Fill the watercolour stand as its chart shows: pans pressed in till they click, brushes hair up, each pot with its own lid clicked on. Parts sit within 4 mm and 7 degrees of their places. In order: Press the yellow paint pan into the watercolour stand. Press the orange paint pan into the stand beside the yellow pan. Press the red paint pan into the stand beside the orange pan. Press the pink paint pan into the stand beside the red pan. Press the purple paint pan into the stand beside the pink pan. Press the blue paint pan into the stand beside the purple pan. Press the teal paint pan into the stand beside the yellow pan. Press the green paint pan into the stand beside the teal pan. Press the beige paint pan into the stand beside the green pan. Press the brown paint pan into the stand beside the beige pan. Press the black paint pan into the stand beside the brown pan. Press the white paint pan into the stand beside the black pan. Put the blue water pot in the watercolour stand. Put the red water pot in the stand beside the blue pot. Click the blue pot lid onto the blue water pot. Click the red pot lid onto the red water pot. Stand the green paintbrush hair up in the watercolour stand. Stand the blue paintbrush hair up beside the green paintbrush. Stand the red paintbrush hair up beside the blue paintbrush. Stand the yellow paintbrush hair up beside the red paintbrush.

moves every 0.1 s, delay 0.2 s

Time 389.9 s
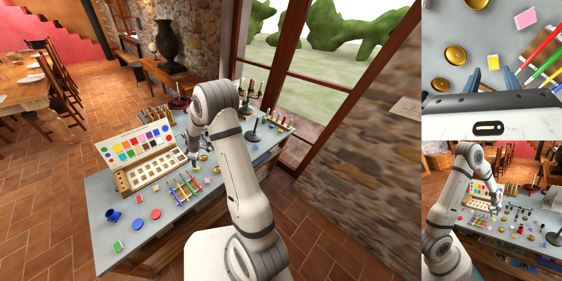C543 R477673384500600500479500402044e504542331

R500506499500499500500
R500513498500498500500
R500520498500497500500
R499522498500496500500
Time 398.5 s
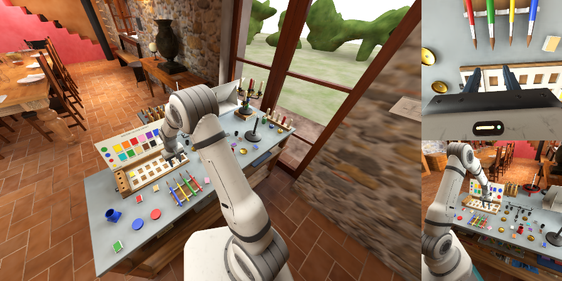C543 R455667379499600501424500436044e494542325

R557502509
R557502509
R558501509
R558501509500499500500
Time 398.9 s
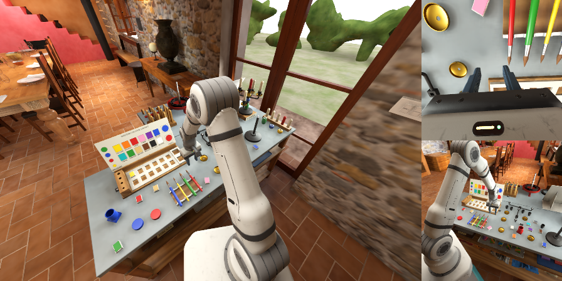C543 R478668383499600501424500435044e506539328

R558502509
R558502509500499499500
R558502509
R558501509500499499500
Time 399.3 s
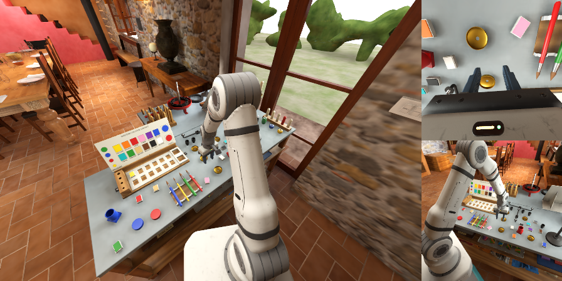C543 R502669387499600500425500434044e518537330

R558502509
R557503509
R554505508
R541509506500499499500
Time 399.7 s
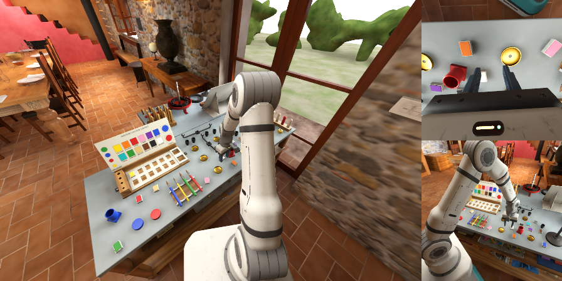C543 R526670391499600501426500433044e530538333

R524511503
R510508502
hold
R500500500500500500500
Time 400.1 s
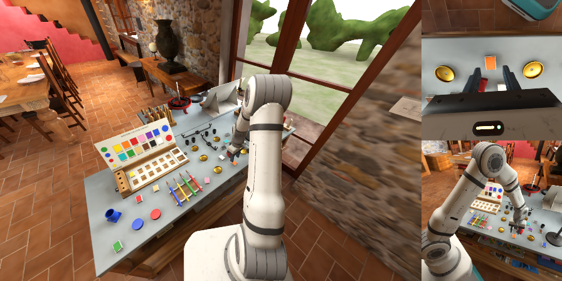C543 R538673393500600500426500433044e536540336

hold
hold
R500506501
R500512501500501500500
R499519501
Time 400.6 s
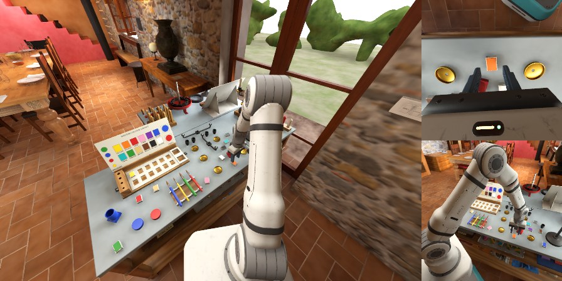C543 R538673393500600500426500433044e536540336

R499522500
R499519500
R500513501
hold
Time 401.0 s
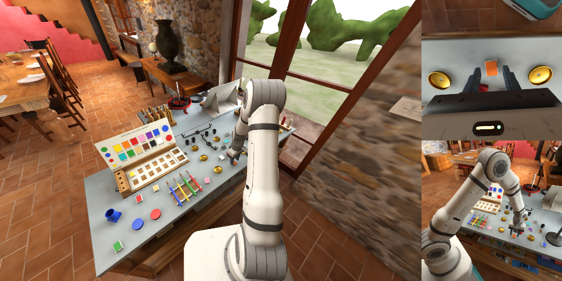C543 R538682393500600500426500433044e536546341

hold
R500500499
R500500499500500500460
R500500500500500500460
R500500500500500500460
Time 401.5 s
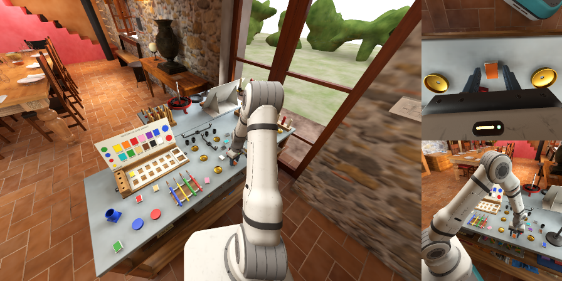C543 R538684394500600500426500433044e536547343

R500500500500500500463
hold
hold
hold
